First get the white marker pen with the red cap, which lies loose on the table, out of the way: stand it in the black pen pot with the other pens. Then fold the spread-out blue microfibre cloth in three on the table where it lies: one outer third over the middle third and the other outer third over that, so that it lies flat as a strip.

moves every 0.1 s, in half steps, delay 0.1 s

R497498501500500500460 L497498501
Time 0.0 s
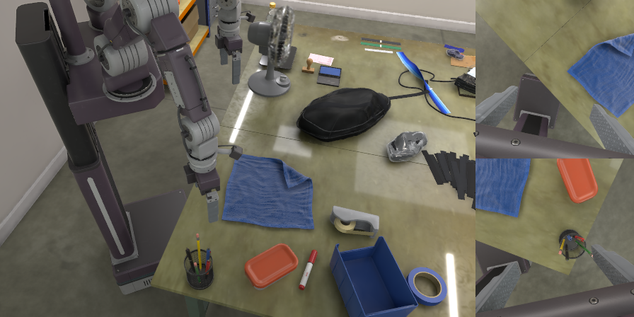C548 R477709393500600500535500406110e454588421 L491697521500600500535500406110e441591535

R506500502497496501460
R521502501495492502460
R534506500490484505460
R545508500485478507484 L499500502
R551508500482474508500
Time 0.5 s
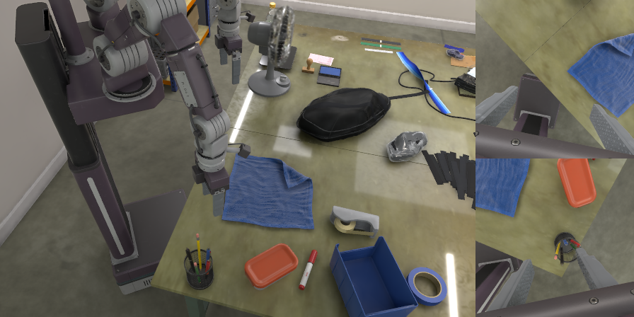C548 R482710392497600495543496410058e457589423 L491697521500600500535500406110e441591535

R555508497482470508500
R555508497480470508500
R555508497480470508500
R556506498480470508500
R554506499480470508500
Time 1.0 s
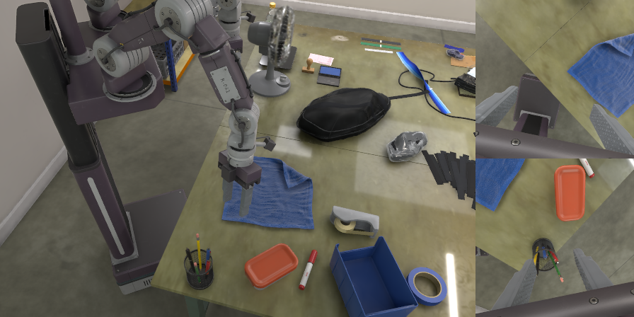C548 R499713391492596474568486428058e471597430 L491697521500600500535500406110e441591535

R554508499480470508500
R556508498480470508500
R556506498480470508500
R556506498482470508500
R556506498482470508500
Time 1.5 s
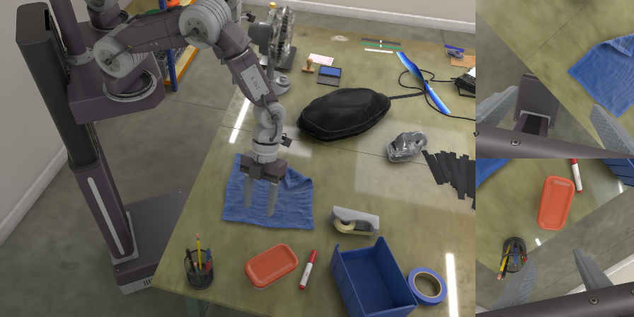C548 R513715390494590457585482451058e479603435 L491697521500600500535500406110e441591535

R556506498480470508500
R558506498480470508500
R558506498480470508500
R558506498481470506500
R558506500481470506500
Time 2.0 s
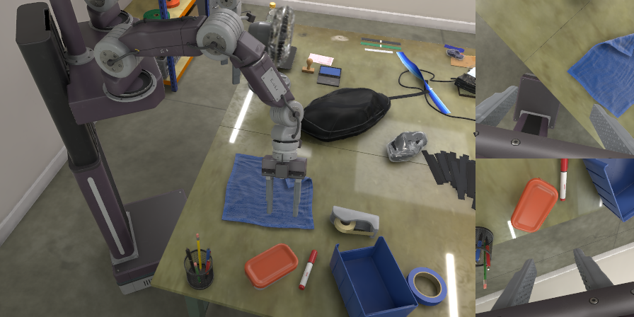C548 R531718389502580440597484482058e488617442 L491697521500600500535500406110e441591535

R558504500480470508500
R558504498480470508500
R558506498480470508500
R558506500480468508500
R557506502482470508500
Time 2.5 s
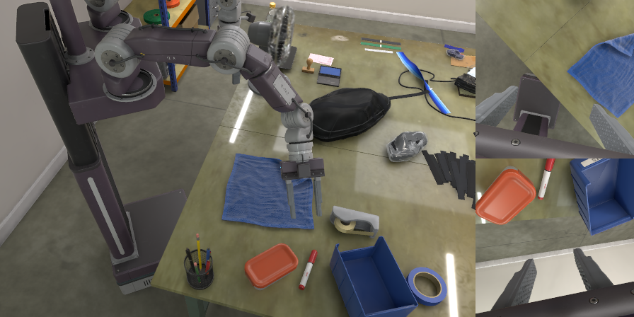C548 R547720389514569429599492512058e491630447 L491697521500600500535500406110e441591535

R555504501483472506500
R547504500485476505500
R538502501490482505500
R523500500493490502500
hold
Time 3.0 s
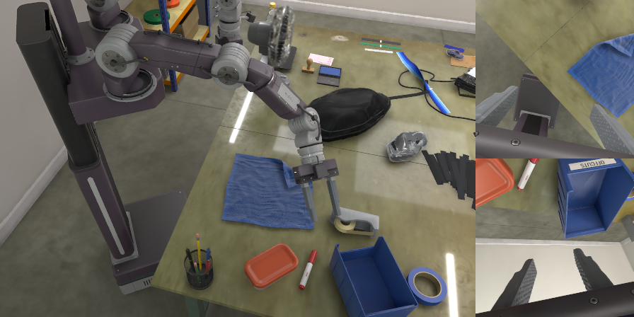C548 R559722389523562425596500529058e492640449 L491697521500600500535500406110e441591535

hold
hold
hold
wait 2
R495496502
hold
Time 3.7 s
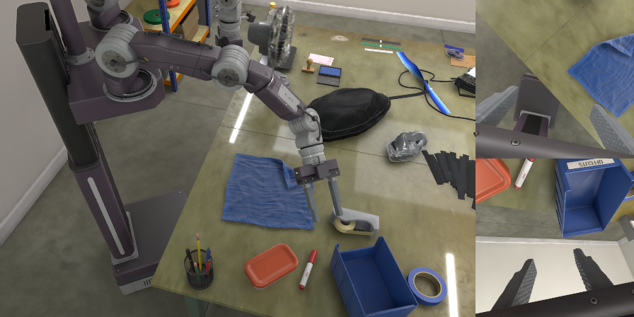C548 R559722389524561425595500530058e492642449 L491697521500600500535500406110e441591535

R495494502
hold
hold
R491498507
R484498513
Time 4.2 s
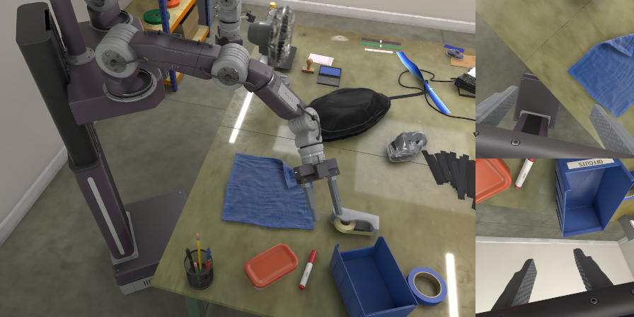C548 R559721389524561425595500530058e492640449 L491697521500600500535500406110e441591535

R487498512
hold
hold
hold
L497500501
R497506501e501510498 L497508501e502510501
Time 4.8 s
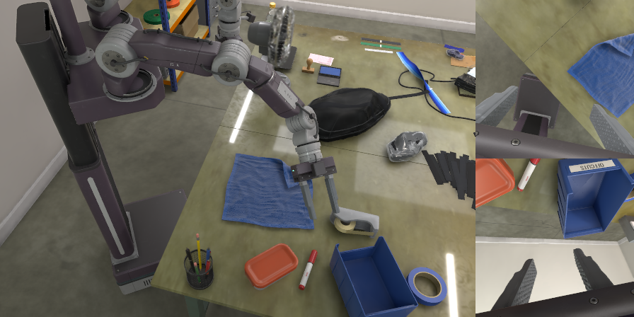C548 R558722391524561425595500530058e492639450 L491697521500600500535500406110e441591535

R497516501e501520498 L497518503e500522500
R497528501e501530498 L497528503e500532500
R497536501e500538500 L497536501e500540500
R497544501e500548500 L497546501e503546499
R497552501e500556500 L497554501e505550498
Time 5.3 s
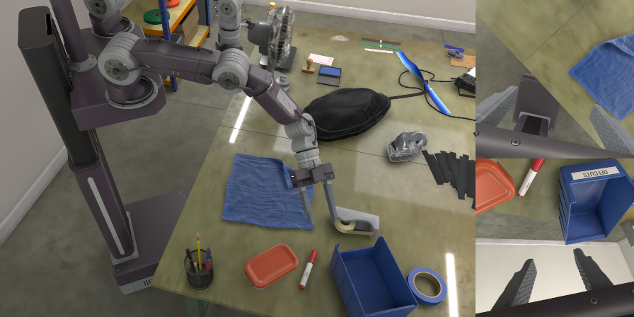C548 R558729391524561425595500530058e492645450 L491705521500600500535500406110e441597535

R497546501e500550500 L497548501e504546500
R496540500e500542500 L496540500e501542498
R496536500e501540498 L496538500e500542500
R497538501e500544500 L496540500e500544500
R497540501e500544500 L497542501e502544501
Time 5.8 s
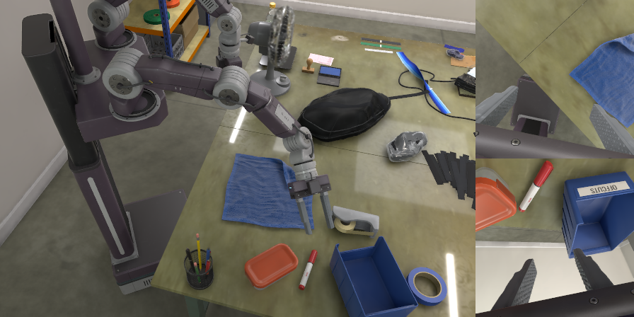C548 R557742390524561425595500530058e492658450 L491718521500600500535500406110e442609535

R497538501e500542500 L497540501e502542501
R497536501e500538500 L497536501e500540500
R497538501e500542500 L497538501e500542500
R497540501e500544500 L497540501e502544501
R497538501e500542500 L497540501e500542500
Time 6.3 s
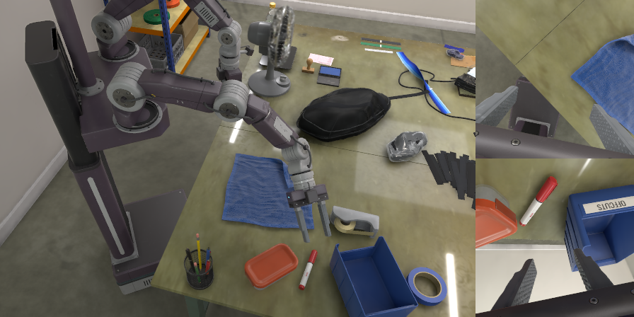C548 R558754391524561425595500530058e492672450 L491730521500600500535500406110e442623535

R497538501e500540500 L497538501e500542500
R497538501e500540500 L497538501e500542500
R497540501e500542500 L497542501e502544501
R497538501e500540500 L497540501e500544500
R497540501e500542500 L497540501e500544500
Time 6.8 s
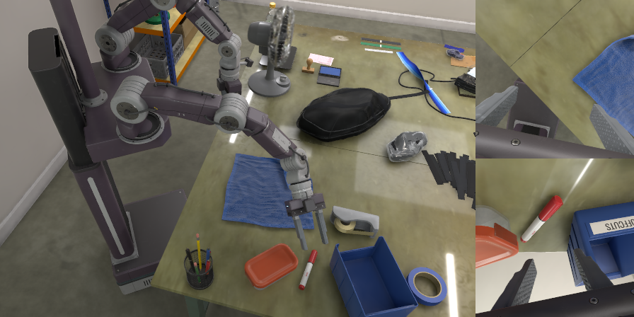C548 R558766391524561425595500530058e492683450 L491741521500600500535500406110e442634535

R497540501e500544500 L497542501e502544501
R497540501e500542500 L497542501e503544499
R497536501e500538500 L497538501e500542500
R497528501e500530500 L497528501e496538500
R497518501e500520500 L497518501e496528500
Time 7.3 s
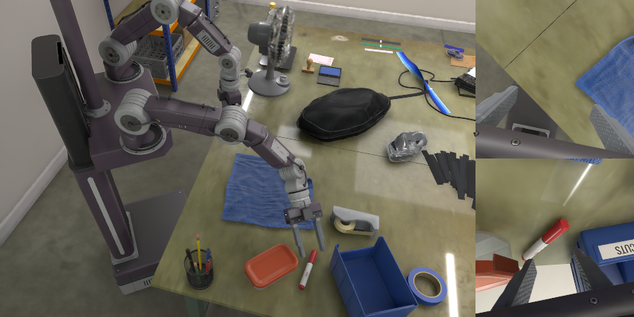C548 R558776391524561425595500530058e492693450 L491752521500600500535500406110e441645535

L497508501
L497502501
hold
hold
hold
hold
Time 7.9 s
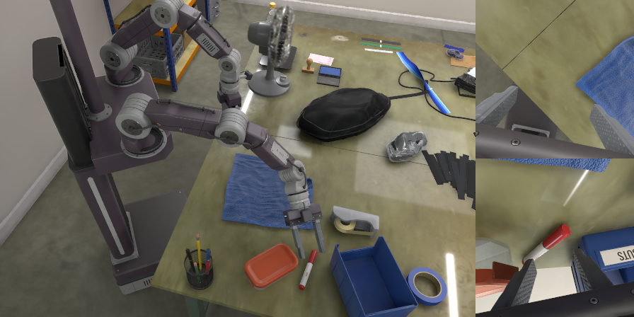C548 R558777391524561425595500530058e492695450 L491753521500600500535500406110e441646535

R498500499
R499504497
R498508495500498500500
R500508494
R500506494
R500506494
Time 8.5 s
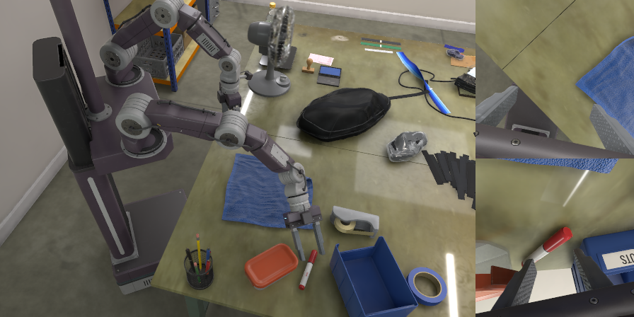C548 R558779389524561425595500531058e492697449 L491753521500600500535500406110e441647535

R501506496
R500508500
R497510501
R497510501
R497508501
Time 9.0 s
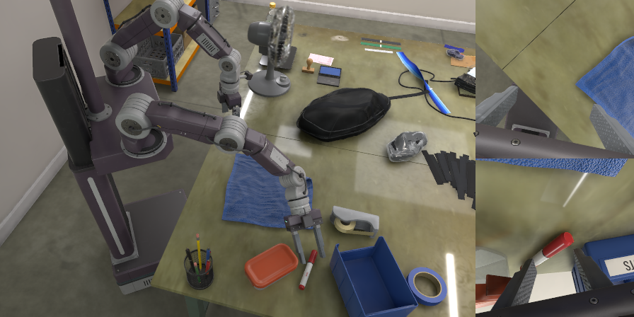C548 R558782388524561425595500531058e492701449 L491753521500600500535500406110e441647535

R497508501
R497508501
R497508501
R497510503
R497510501
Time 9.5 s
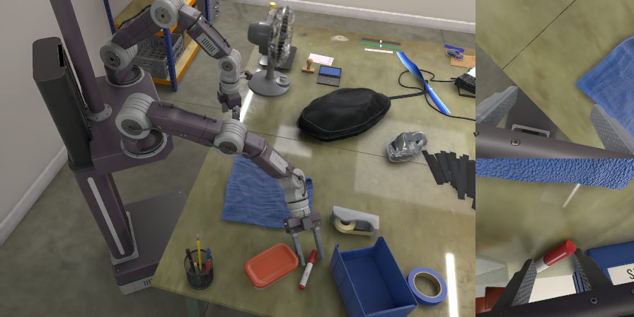C548 R558785388524561425595500531058e492704449 L491753521500600500535500406110e441647535

R497508501
R497498501
hold
hold
hold
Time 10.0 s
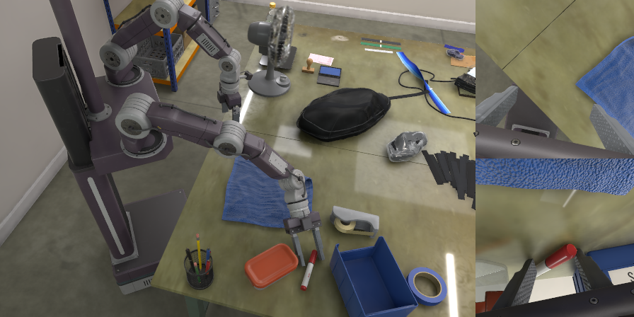C548 R558785389524561425595500531058e491705449 L491753521500600500535500406110e441647535

hold
hold
hold
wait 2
R500496500
R501494498
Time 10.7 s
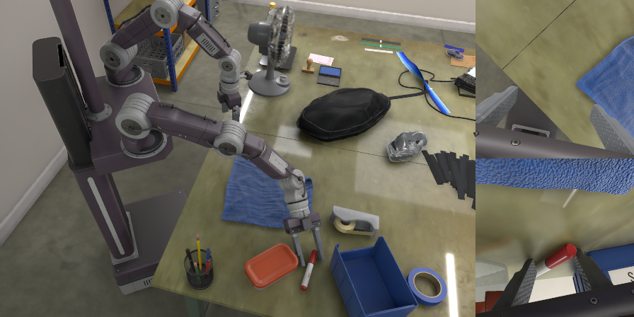C548 R558785389524561425595500531058e491705449 L491753521500600500535500406110e441647535

hold
R498496499
hold
hold
R497496501502500501466
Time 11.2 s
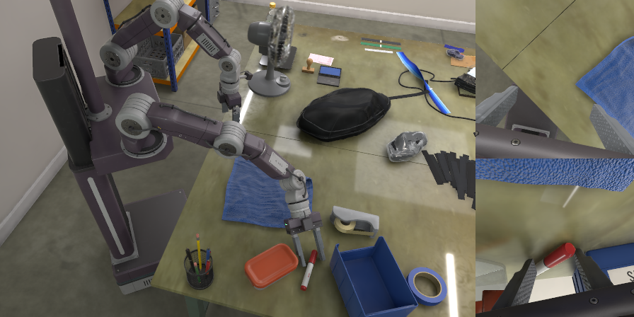C548 R559785388524561425595500531058e491706449 L491753521500600500535500406110e441647535

hold
hold
hold
hold
hold
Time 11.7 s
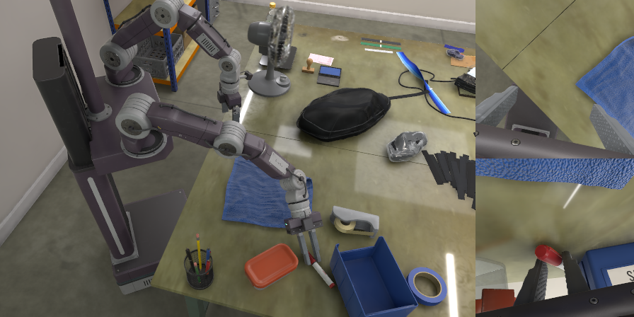C548 R559785388524562425595500531025e491705449 L491753521500600500535500406110e441647535

R494498511
R490496520
R488496526
R490496522
R493496514
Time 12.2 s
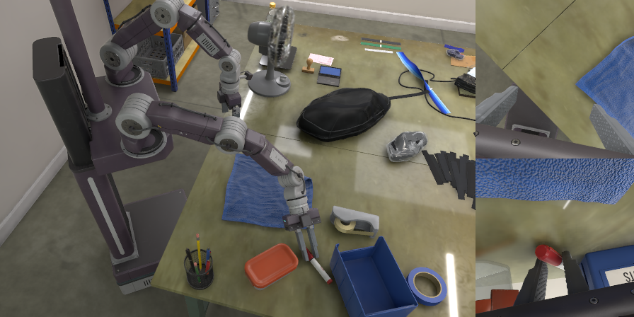C548 R558785393524562425595500531024e492702451 L491753521500600500535500406110e441647535

hold
hold
hold
R489498524
R484500543
R486498533
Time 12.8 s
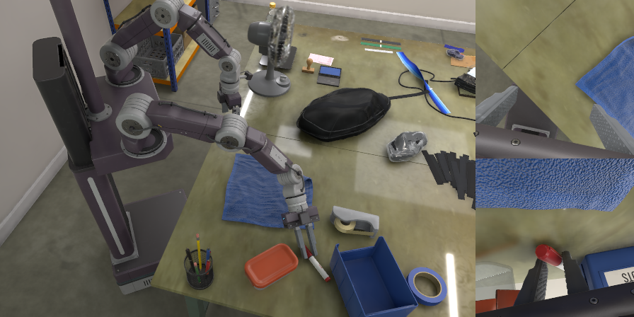C548 R556785396524562426595500531024e493699454 L491753521500600500535500406110e441647535

hold
R496498500500500500500
hold
hold
hold
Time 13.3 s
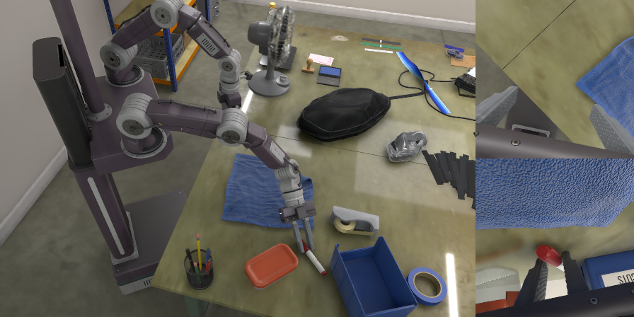C548 R555785399524562425595500531024e493698454 L491753521500600500535500406110e441647535

R499496502500500500493
hold
R497498501501500498493
hold
R496498500500500500500
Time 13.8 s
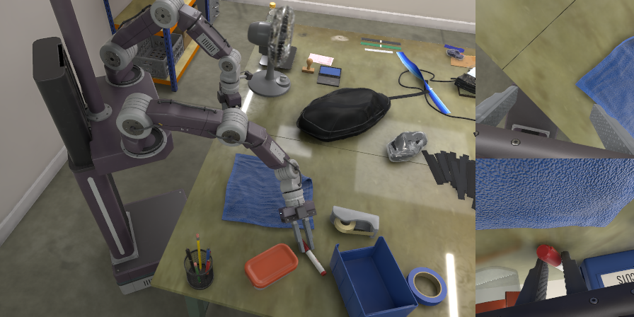C548 R555785399525562426595499531022e493698454 L491753521500600500535500406110e441647535

hold
hold
R497498501500500500516
hold
hold
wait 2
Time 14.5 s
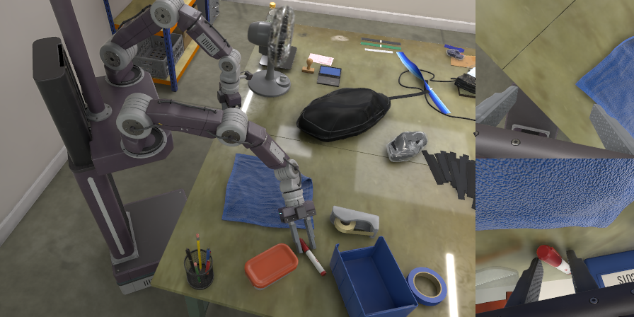C548 R555785399525562426595500531038e493698454 L491753521500600500535500406110e441647535

R496494505500498500500
R495492509498494499500
R491494518498486499500
R486496527500480500500
R485496529500480500500
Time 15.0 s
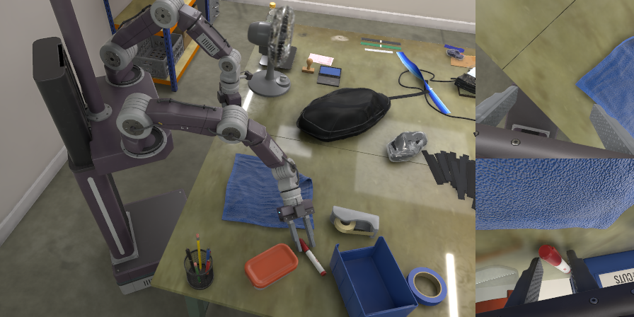C548 R554785402530561427592500538038e493692455 L491753521500600500535500406110e441647535

R486500525500484500500
R493500514500490500500
hold
hold
hold
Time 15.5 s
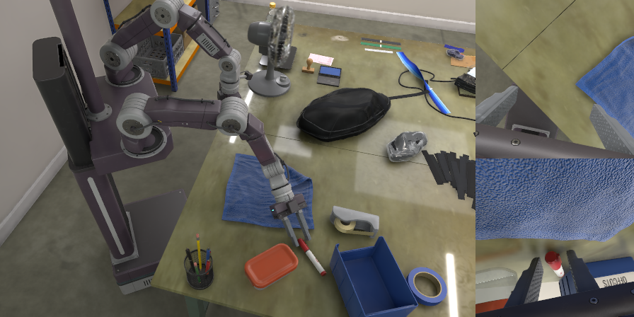C548 R553785406537562431588500547038e493689456 L491753521500600500535500406110e441647535

hold
R497498501500500500493
hold
R497498501500500500493
hold
R497496501500500500493
